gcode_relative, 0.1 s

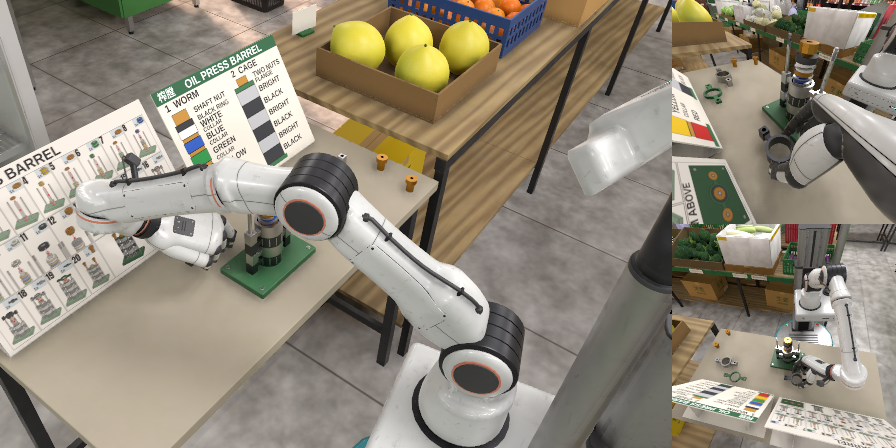R 659 -122 46, 18 -46 -87, -93 -37 0, 32, tips 21 29 177, 22 101 178, 9 62 90, -14 58 81, -31 59 73. Base. Camera 73 635 959, 27 -69 -67, -91 -41 6

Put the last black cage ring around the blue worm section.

G91 G1 X-0.6 Y-0.1 Z19.2 A0.1 B0.0 C-0.2 S17.2
